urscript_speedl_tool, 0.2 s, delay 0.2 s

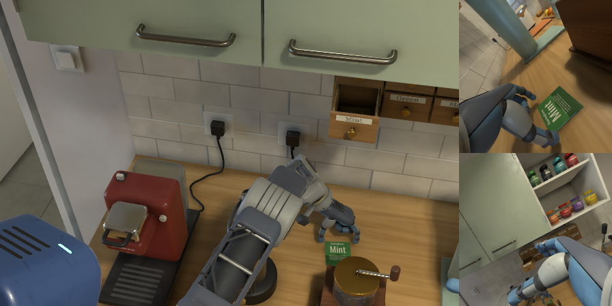R 257 563 403, -68 14 72, 71 -12 69, 81, tips 13 -10 103, 18 89 104, 3 90 105, -11 90 102. L 214 1184 907, -1 99 -14, -100 0 8, 47, tips 13 2 104, 13 -80 104, 5 -37 63, -9 -34 56. Camera 1210, -3 70 72, 100 5 0

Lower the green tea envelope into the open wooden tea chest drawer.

speedl(in_tool([0.000, 0.000, 0.000, 0.00, 0.00, 0.00]), a=5) # right
rq_move(0) # right
set_thumb([0.000, 0.000, 0.000]) # right
set_index([0.000, 0.000, 0.000]) # right
set_middle([0.000, 0.000, 0.000]) # right
set_ring([0.000, 0.000, 0.000]) # right
speedl(in_tool([0.000, -0.001, 0.015, 0.00, 0.00, 0.00]), a=5) # left
rq_move(105) # left
set_thumb([0.000, 0.000, 0.000]) # left
set_index([0.000, 0.000, 0.000]) # left
set_middle([0.000, 0.000, 0.000]) # left
set_ring([0.000, 0.000, 0.000]) # left
